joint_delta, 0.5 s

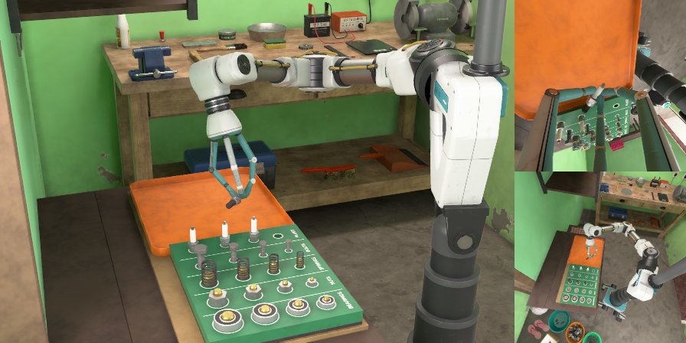R joints 69 49 -61 112 103 -97 -93, 479 -138 94, -26 32 -91, -87 34 37, 6, tips 0 -15 198, 5 4 197, -6 4 196. Torso joints 358. Base. Camera 401 1334 825, 3 -91 -41, -100 -3 -1

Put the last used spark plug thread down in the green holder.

R498501505457608527693494t500517494i494489496m507487495 T501 B500500500
